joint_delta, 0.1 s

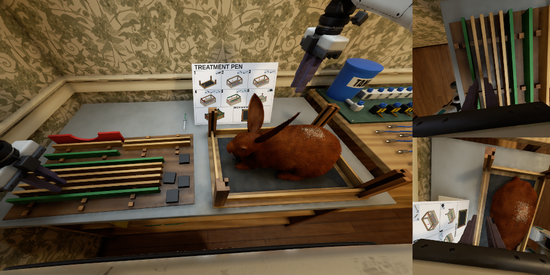R joints 110 31 -111 39 108 -97 -84, 609 -373 1067, 0 0 -100, -100 0 0, 26. L joints 101 91 -113 106 87 -79 -73, 351 492 876, -1 0 -100, 100 2 -1, 15. Torso joints 375. Base. Head -3 50. Camera 147 -4 1340, 64 -3 -76, -5 -100 0

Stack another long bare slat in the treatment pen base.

R500500500501500500500500 L491499495499493515500500 B500500500 E500499
